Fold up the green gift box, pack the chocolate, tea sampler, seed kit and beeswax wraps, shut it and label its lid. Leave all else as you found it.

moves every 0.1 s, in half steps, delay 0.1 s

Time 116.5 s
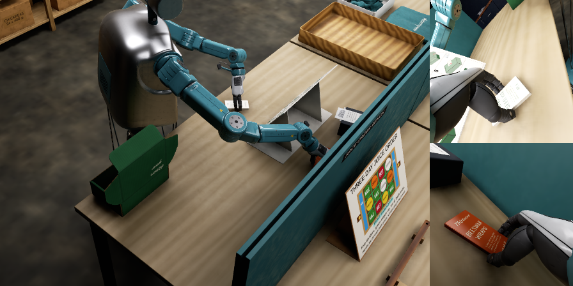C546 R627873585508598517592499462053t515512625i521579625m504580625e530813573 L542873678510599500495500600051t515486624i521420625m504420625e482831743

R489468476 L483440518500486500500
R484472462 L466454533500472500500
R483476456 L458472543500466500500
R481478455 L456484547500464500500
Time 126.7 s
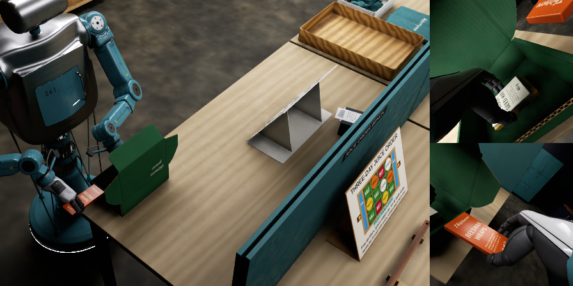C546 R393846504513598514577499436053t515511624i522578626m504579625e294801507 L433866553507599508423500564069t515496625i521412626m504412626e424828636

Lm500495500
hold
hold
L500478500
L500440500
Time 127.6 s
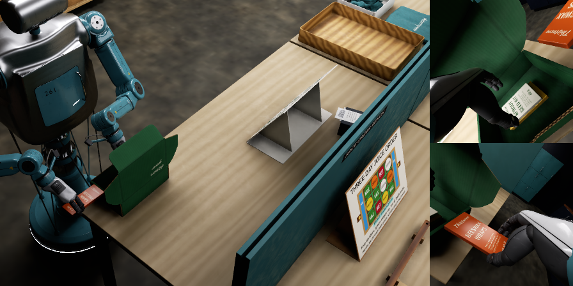C546 R393846504513598514577499436053t515511624i522578626m504579625e295801507 L434850554509599506428502570078t515500624i521407625m504407626e430825637

R549504560 L518476521496536493500
R554504565 L518482521496536493500
R552504565 L518486521496536493500
R551504563 L516486519496536493500
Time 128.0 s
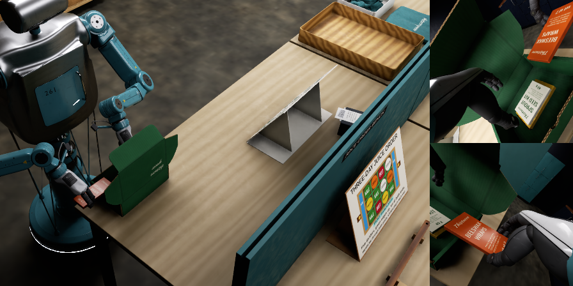C546 R403846516513598514577499436053t515511624i522578626m504579625e308810510 L438844558516599500450508586078t515500624i521407625m504407626e438822647

R553504563 L516486519496536493500
R554506565 L518486519496536493500
R552504565e568522525 L516488519497536495500
R551504563 L516488519497534495500
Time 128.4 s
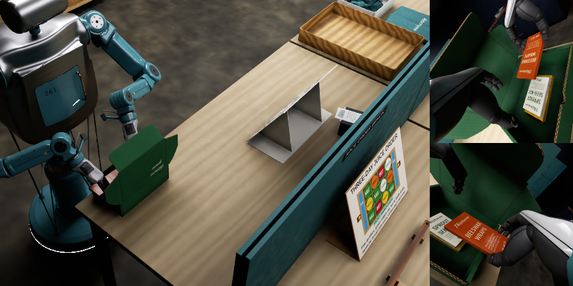C546 R414848530513598514577499436053t515511624i522578626m504579625e323817516 L442841562521597493476513596078t515500624i521407625m504407626e445818658

R551504563 L516486519496534493500
R551504563 L518486519496536493500
R540502549t500515499 L513490514497528495500
R521500524 L505496507
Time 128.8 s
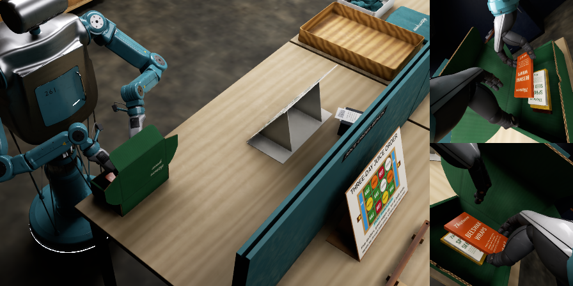C546 R425848544513598514577499436053t515511624i522578626m504579625e336820523 L446838566524596484502516599078t515500624i521407625m504407626e450813666

L500500500500504500500
hold
hold
R500530498 L508496509499514496500
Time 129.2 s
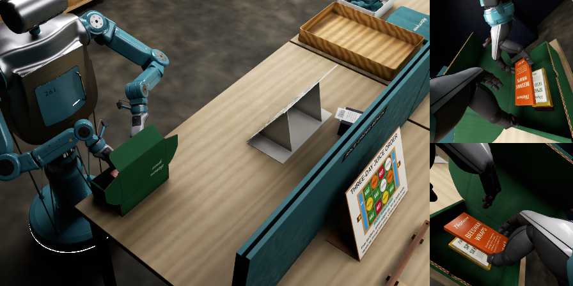C546 R427848545513598514577499436053t514511625i522578626m504579625e337820524 L446838566523596483506516599078t515500624i521407625m504407626e450812667

R499556496500498500500 L513490516498530492500
R499558496 L516486519496536493500
R500548498e489508504 L516486519496536493500
R500536500 L518488517496536493500
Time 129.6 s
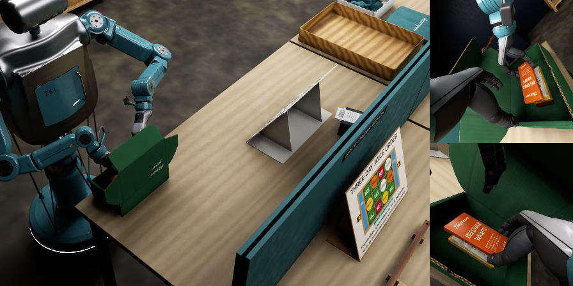C546 R427859545512598514577499437053t514511625i522578626m504579625e334823525 L449836569524594476527517595078t515500624i521407625m504407626e454805674

R498522500 L515488515496534493500
R498510500 L510492510497520496500
hold
hold
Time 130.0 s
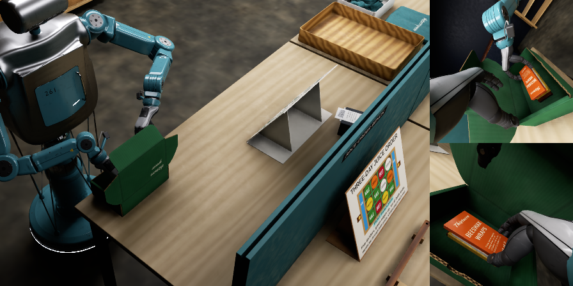C546 R427863545513598514577499437053t514511625i522578626m504579625e333824526 L451834571522593470545518587078t515500624i521407625m504407626e456801677

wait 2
R502500500
hold
R502498500
Rt502514499
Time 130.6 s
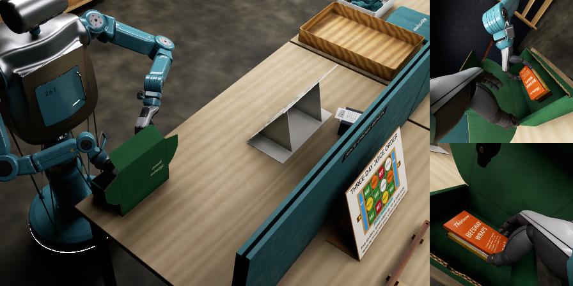C546 R427863545513598514577499437053t514511625i522578626m504579625e333823526 L451834571522593470545517587078t515500624i521407625m504407626e456801677

hold
hold
Rt501507500i499495500m500498500
Rt499500500i500499500m500500501
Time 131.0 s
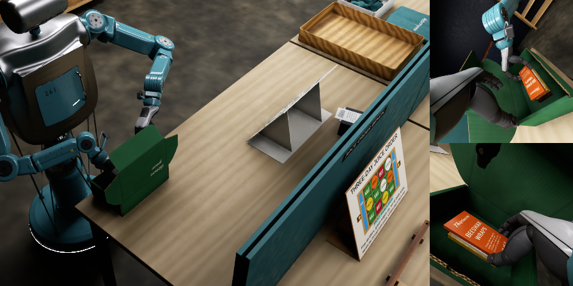C546 R427863545513598514577499437053t515511625i521578626m504579625e333823526 L451834571522593470545517587078t515500624i521407625m504407626e456801677

Rt500499500i500501500m500501500
Rt500499500i500502500m500502500
Rt500499500i500502500m500503499
Rt500498500i500503500m500503500
Rt500492500i500510500m500508500
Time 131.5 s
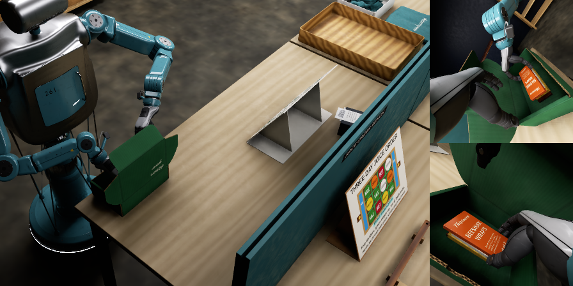C546 R427863545513598514577499437059t514508625i521581626m504583625e333823526 L451834571522593470545517587078t515500624i521407625m504407626e456801677

Rt501491500i500512500m500510501
Rm500509500
Rt501497500
R500478500 L505498505500510498500
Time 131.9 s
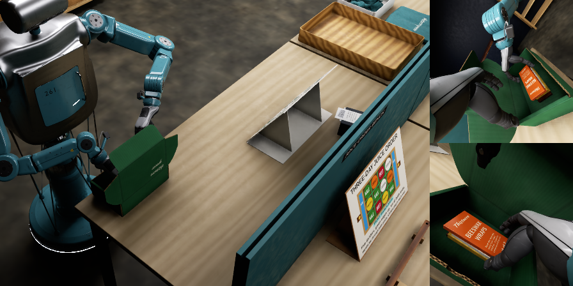C546 R427863545513598514577499437078t515500625i521593626m504593625e333823526 L451834571522593470545517587078t515500624i521407625m504407626e456801677

R500438500500498500500 L513492512499524494500
R495422495495488497500t500501500 L518486517496532493500
R490440490491474496500 L520484516496536493500
R489466488491474496500 L516488511497528495500
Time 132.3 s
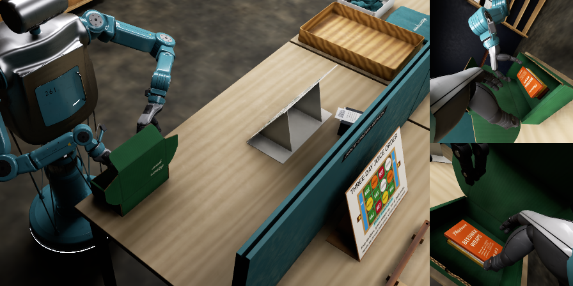C546 R426850544513598512583495445078t515500625i521593626m504593625e333819521 L454831574520591464564516575078t515500624i521407625m504407626e458798679

R495486493 L509494504499514496500
hold
L500500500500500500500
hold
hold
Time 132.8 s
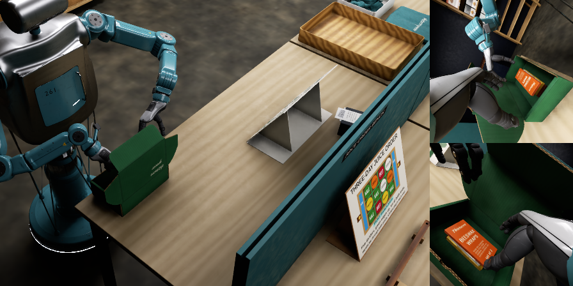C546 R425848543514598511586493449078t515501625i521593626m504593625e332818519 L456831575519591462569516571078t515500624i521407625m504407626e458797679

R495494495493484497500i500499499m500497500e486484482 L511492506499514496500t500498500i500503500m500502500
R487488488489470494500t500506499i500493499m500491500 L525486511498530492500t500492500i500508500m500508500
R485488485488464492500t500510500i500489500m500488500 L531482510498536492500t500488500i500512500m500512500
R485490485488464492500t500510500i500487500m500488500 L528482509498536492500t500489500i500512500m500512500
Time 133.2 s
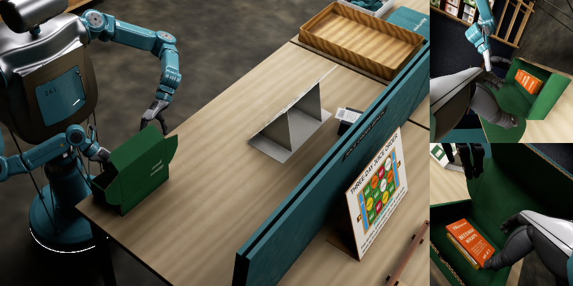C546 R424846541515599507592488463070t515504625i521589625m504588625e327814515 L459829576516590459578514561069t515496625i521412625m504412626e459796677

R487490486486464493500t500511500i500488500m500489500 L531480510498536490500t500489500i500511500m500512500
R487490486487464494500t500510500i500495500m500495500 L531482510498536490500t500491500i500505500m500505500
R487492484489464494500t500503500m500499500 L530482508498536492500t500497500i500504500m500505500
R485492485488464492500t500502500i500497500m500498500 L530480508498536492500t500497500
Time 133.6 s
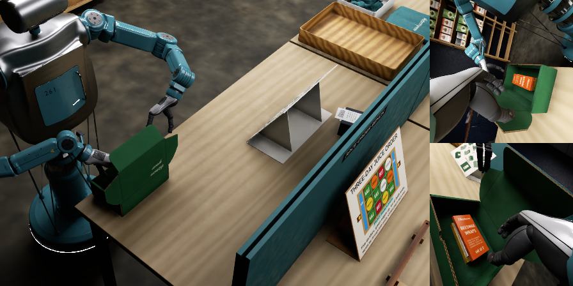C546 R421844538519598502598481491046t515516625i521577625m504577625e320808509 L465825578510588453593509537044t515483625i521424625m504424626e460794670

R487492484488464492500i500498500 L530480508498536490500t500499500i500503500
R487490486488464492500i500499500m500499500 L530480508498536490500t500494499i500505499m500503499
R487490486489464494500t500507499i500496500m500498500 L530480506496536493500t500499500i500501500m500500499
R489488484489466494500t500502500i500499500m500499500 L527480505496534493500i500499500m500499500
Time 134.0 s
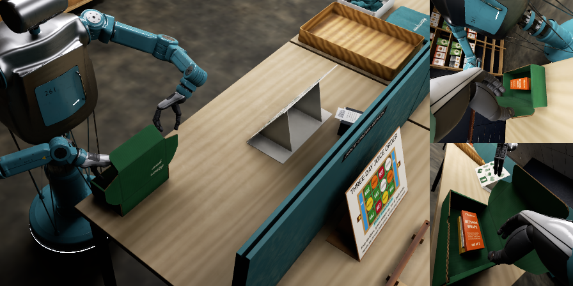C546 R418842535525597499595476519044t515517625i521575625m504575625e315801504 L471820580502586450599504510037t515480624i521428625m504427625e462789662

R488488482488464492500t500506499i500496499m500497499 L523480502497534495500
R488490482488464492500t500499500i500501500m500501500 L518478498497534496500
R490488482488464492500m500501500 L510486498499522496500
R490486482487464494500
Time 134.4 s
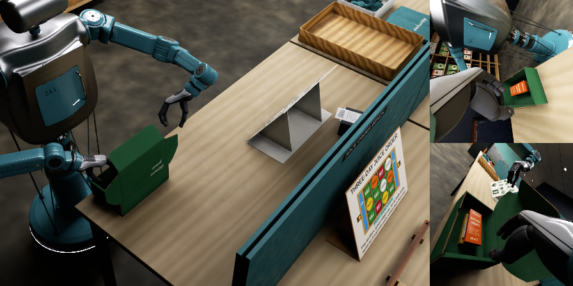C546 R416840531531595498585474545038t516521624i521573625m504574625e312793501 L475815580491585448599501485040t515481625i521426625m504426625e463784652

R490484482487464494500
R492484481488462492500
R493482477488462492500
R494482479488464492500
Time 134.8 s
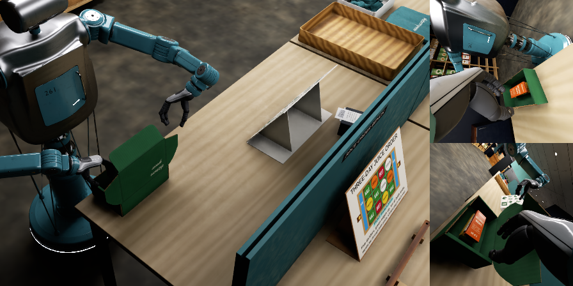C546 R414836526536593498568475569040t515520624i521574625m504574625e312790500 L475815580492585448599500484040t515481625i521426625m504426625e463784652

R496480478488464492500
R496480478488462492500
R497478476490462492500
R499478476491464494500
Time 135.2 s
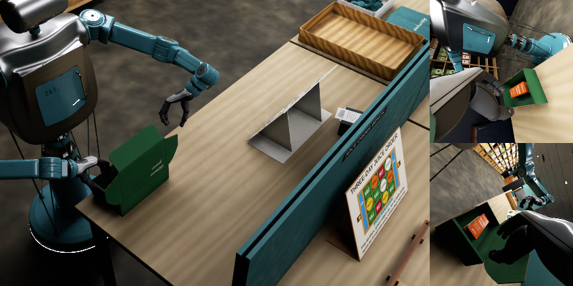C546 R413832522542591501545478587040t515520624i521574625m504575625e315790500 L475815580492585448599499484040t515481625i521426625m504426625e463784652

R499478474489464494500
R501476473488464492500
R503476473488464492500
R503476473488464492500e538480498
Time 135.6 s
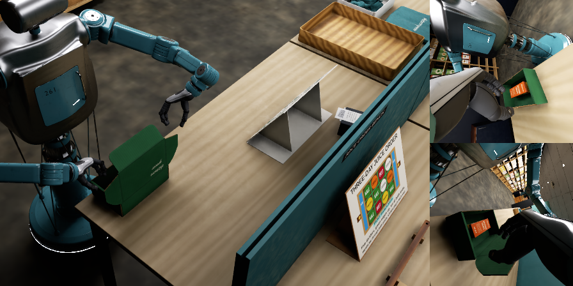C546 R413826516546589506519483597040t515520624i521574625m504575625e322789500 L475815580492585448599499484040t515481625i521426625m504426625e463784652

R503476473489464494500
R503474473489464494500
R503474473490464492500
R503474473490464492500
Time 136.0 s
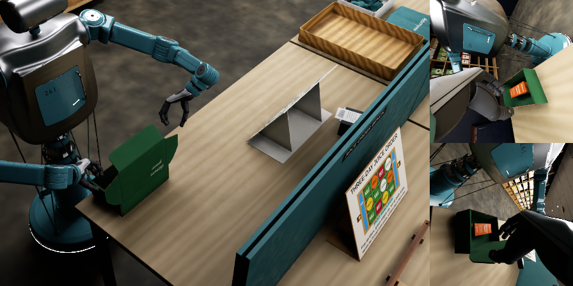C546 R414821510549587512491491599040t515520624i521574625m504575625e331784500 L475815580492585448599499484040t515481625i521426625m504426625e463784652

R503474473489464494500
R503476473489466494500
R503486483493480495500
R501496496498494498500
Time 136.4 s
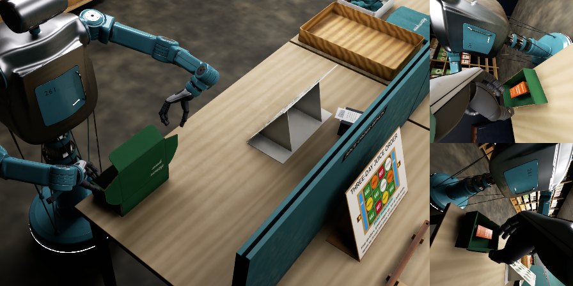C546 R414815505549585519465499594040t515520624i521574625m504575625e340780502 L476815580492585448599500484040t515481625i521426625m504426625e463784652

R500500500
hold
hold
hold
R511516504500494500500t500502500i500498500m500498500 L498516490500504500500t500497500i500502500m500503500
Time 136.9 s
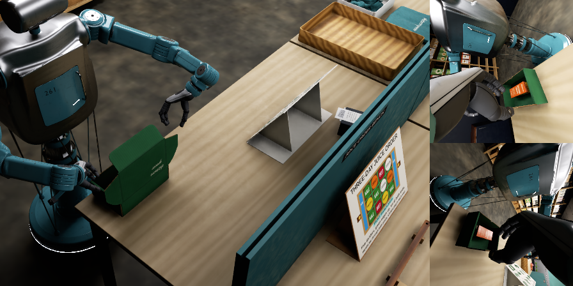C546 R414815505549585519465500594040t515520624i521574625m504575625e340780502 L475815580492585448599500484040t515481625i521426625m504426625e463784652

R520534508500490500500t500505500i500495500m500496500 L498532482500508500500t500495500i500505500m500505500
R526542509500490500500m500496500 L500540478500510502500t500495500m500505500
R524540509500490500500t500504500i500495500m500496500 L500540478500510500500t500495500i500505500m500505500
R524538509498488500500t500503500i500495500m500496500 L496538480500510500500t500495500i500505500m500505500
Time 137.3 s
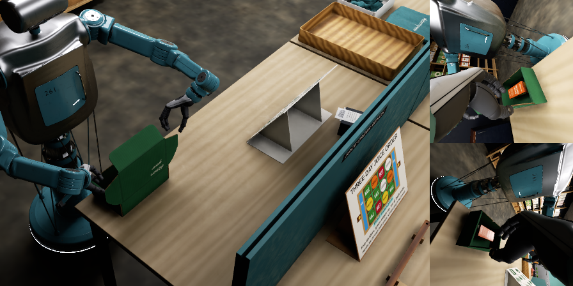C546 R419822507548585522459500591032t516524624i521569625m504571625e348782506 L475822576488585449598500478031t515476625i521431625m505430625e461786645

R522536510498490500500t500503500i500495500m500496500 L496536482500510500500t500495500i500505500m500505500
R515522505500494500500t499503500i500495500m500496500 L500522488t500495500i500505500m500505500
Rt499504500i500495500m500496500 L499508494500502498500t500495500i500505500m500505500
Rt500504500i500495500m500496500 L500500500t499496500i500505500m500505500
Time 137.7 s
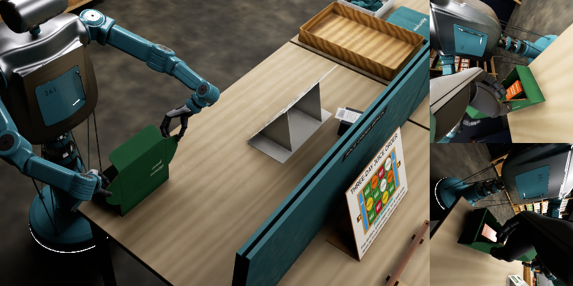C546 R423828508546585525453500588023t515527624i521563625m504566625e355782510 L475828573485585450596500473019t516470625i521436625m505436625e459786639

Rt500504500i500495500m500496500 Lt499495500i500505500m500505500
Rt500504500i500495500m500496500 Lt500495500i500505500m500505500
R500500502500502500500t500504500i500495500m500496500 L498500500500498500500t500500499i500505500m500505500
R492500512500514500500t500504500i500495500m500496500 L487500505500486500500t500501500i500505500m500506500e511514545
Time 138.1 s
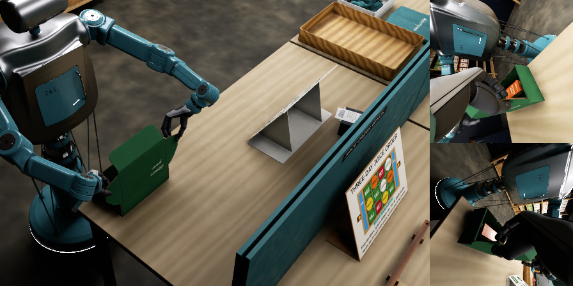C546 R422828508547585525453500588013t515532624i521557626m504561625e354782510 L475828573486585450596500473008t515466625i521442626m505442626e459786640

R482502524500528500500t500504500i500494500m500496500e416524458 L474502511500472500500i500506500m500506500e514528581
R481500528500536500500t500504500m500496500 L467500511500464500500t500496499i500503499m500501499
R487498529500538500500t500499500m500495500 L469498506498462502500t502485496i499507497m500502498
R493500526502538500500t500505499i499497499m500499500 L474500501498464502500t503475491i499511494m500505497
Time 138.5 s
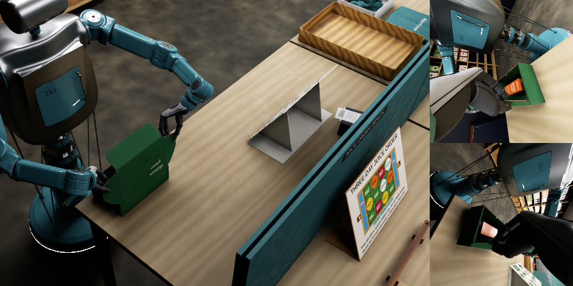C546 R420828512550585514473501596006t515534625i521552626m504557625e337787503 L470828575498585448600499494006t515469625i521448625m505446626e461792657

R495500525502536500500t502516494i499491496m500498498 L475500499498464500500t503473489i499512494m500508496
R495500525502536498500t503527490i498486493m500496497 L475500497498462500500t503476490m500510495
R497500525501536496500t503528488i499487493m500494496 L473500497498462500500t503476490i499510495m500511494
R499502527499538496500m500493497 L473502495496464499500m500509495
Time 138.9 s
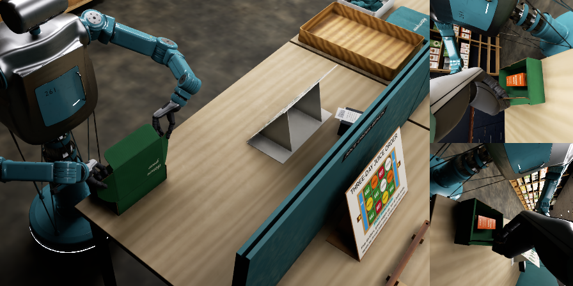C546 R418828517553585500500500600002t514535624i518547624m504556624e325789500 L465829575512585449598499522000t516464624i521452623m504447625e460795668

R502504528499538494500t505525490i502487494 L474502493494464499500m501507496
R502502530499536494500m500495498 L474504493494464499500
R503504528499536494500i501486493m500496498e473492495 L474506493495464497500
R503508528498536492500 L472508493493464495500t501477490i499512494m500505498
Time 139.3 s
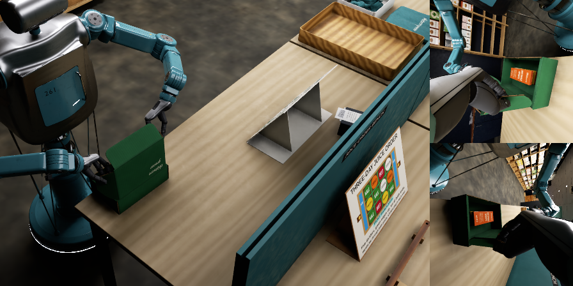C546 R418829522553583484528501596000t515536624i520548624m504553624e318789499 L460829574527583451588499548000t516463624i520451623m505449623e459797676

R504510530496534489500 L472508491491466494500
R505512534493534487500 L472510491490466492500
R505514534493532487500 L471512489488466490500
R500518531491528484500t502525489m500499499 L472516493485472487500i500514493m500503499
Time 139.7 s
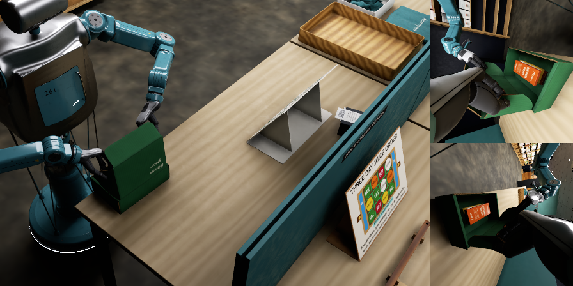C546 R418830528553578467552500585000t516536624i522548624m504552623e314791500 L455830573544578455572499569000t516463623i519450624m504450624e456800680

R495524525486522480500 L473520499484480483500
R488532523481512477500 L473526509481488477500
R484538520478504474500t501524490m500500501 L473534516478496474500t498477490m500500499
R481542518476500472500t501523490m500497499 L475538517478500472500
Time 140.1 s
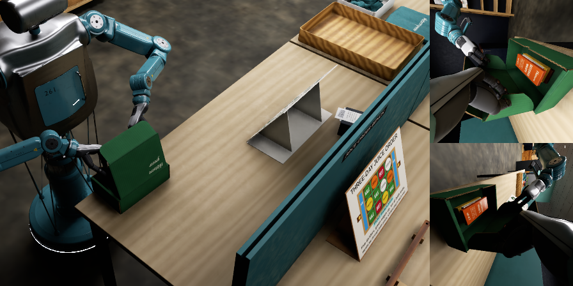C546 R416833533560565452563499578000t516537624i522549624m504552622e308802505 L449834574560564452562500578000t519464624i525451624m504452623e449810685

R481544516474500471500 L477540517478500470500
R480548512474500471500 L479542516478500470500i495512494m500503499
R481550508474500473500 L483542518478502470500
R480552504474502473500 L487544519477502468500
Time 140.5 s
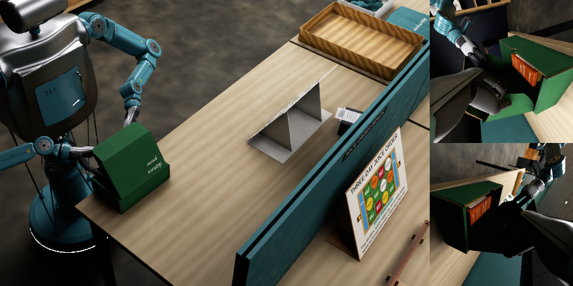C546 R412840537572540443562499578000t516537624i522549624m504551622e297815516 L445841577571541443562501578000t520464624i526451624m504453622e434820695

R480554500476502474500 L494546520478500470500
R483542495483502485500 L497534515488500480500
R493524493491502496500 L499518506
R498514492t501522491i497483492 L504508499502498498500t496477490i493512493m501505497
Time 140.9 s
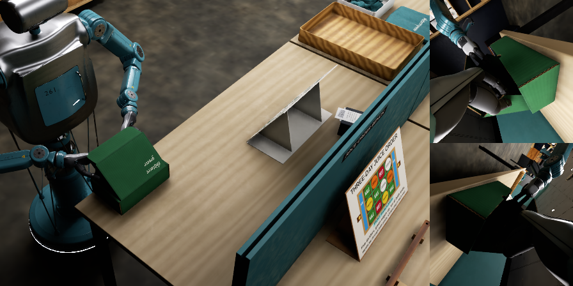C546 R408846538577521439562499578000t516538623i522550625m504551623e289824529 L443847581576521438563500577000t518464624i526452624m504451623e419826700

hold
hold
R501510494i498482491
Rt501518493i498484493
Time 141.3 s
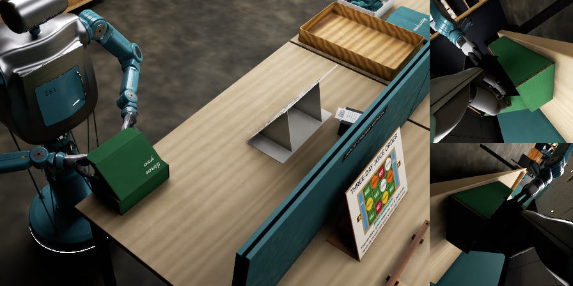C546 R409846538577520439562499578000t516538623i520550625m504552623e288824529 L444847581576521439563500578000t518464624i526453623m504451623e419827700

R499510494t500508497i499493497m500499499
R497508496t501500500i501500500m500501500
R498508498498504502500t500499500i501501500
R498508500t500499500i501502500m500502500 Li494513493
R498506500t501498500i500502500m500503500
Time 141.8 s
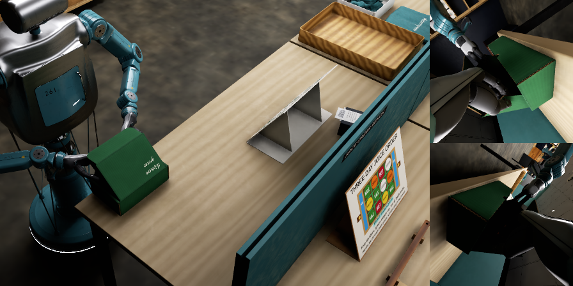C546 R408847538576521438563500577002t515536624i521552625m504553623e288824530 L444847581576521439563500578000t517464624i524452623m504451623e419827700

R496504503500504500500t501496500i500505500m500505501
Rt501489500i500514500m500512502 Lt500477491i499512494m500506496
R496500503t500485500i500519500m500517502
R495498505500502500500t499482500i500521500m500518501
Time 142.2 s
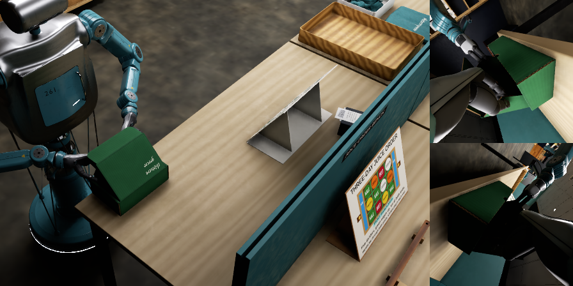C546 R407847539575521437565499576024t516526624i521564625m504565625e288825531 L444847581576521439563500578000t515464624i525453623m504451623e419827700

R490496510t499482501i500520500m500519501 Li495513493m501507496
R472492524498502500500t500482500i500518500m500519500
R451490532t500482500i500518500m500520500
R438490504t500482500i500518500m500519500 Li499512494
